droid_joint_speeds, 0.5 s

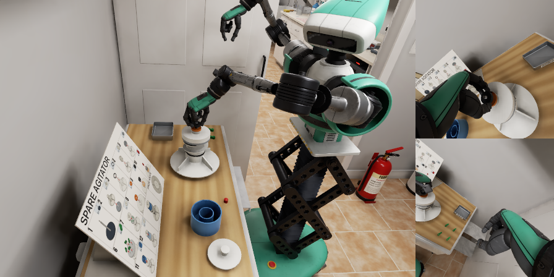R joints 143 78 -91 120 -82 99 -138, 363 -290 465, 0 0 -100, 100 0 0, 7, tips 15 31 124, 15 62 125, 6 44 75, -10 40 66, -21 39 59. L joints 114 25 -110 104 68 -73 91, 510 20 216, 0 0 -100, -99 -12 0, 22, tips 12 -27 124, 24 -64 125, 5 -65 125, -10 -41 57, -22 -42 52. Torso joints 322. Base. Camera 571 922 751, -10 -83 -56, -99 8 6

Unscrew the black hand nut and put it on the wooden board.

[0.00, -0.01, 0.00, -0.01, 0.00, 0.00, 0.00, 0.92, 0.000, 0.000, 0.000, 0.000, 0.000, 0.000, 0.000, 0.000, 0.000, 0.000, 0.000, 0.000, 0.000, 0.000, 0.000, -0.13, -0.69, 0.01, -0.98, 0.65, -1.01, 1.44, 0.92, 0.006, -0.002, 0.000, 0.000, 0.000, 0.000, 0.000, 0.003, 0.001, 0.001, -0.003, -0.002, 0.000, 0.000, 0.000, -0.002, 0.000, 0.000, 0.000]
